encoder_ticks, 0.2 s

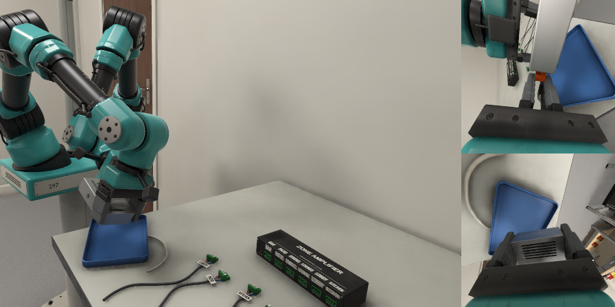R joints 1 51 72 140 -72 17, 692 -243 96, -14 -30 -94, 5 -95 30, 74. L joints -42 58 108 39 -56 -97, 602 -171 109, 91 -25 -33, -40 -30 -87, 14. Camera 1327 -603 438, -64 72 -27, 74 67 5
2058,2633,2867,3643,1234,2241,74,1566,2713,3272,2493,1416,940,14

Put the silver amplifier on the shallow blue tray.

2057,2632,2866,3645,1231,2246,64,1567,2714,3268,2493,1418,938,0
